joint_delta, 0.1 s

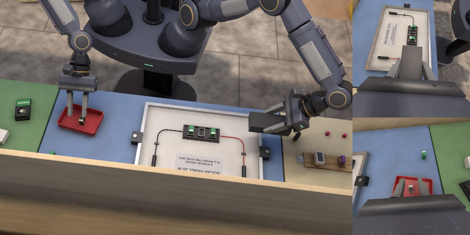R joints -2 38 21 123 54 -35 114, 501 -58 858, 67 17 -72, 25 -97 0, 34. L joints 50 31 -11 70 23 94 39, 353 520 913, 15 -64 -75, -97 -22 0, 54. Torso joints 449. Camera 1010 383 1816, -53 -12 -84, -32 95 6

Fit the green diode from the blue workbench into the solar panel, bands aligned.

R509495483452514545452500 L500500500500500500501490
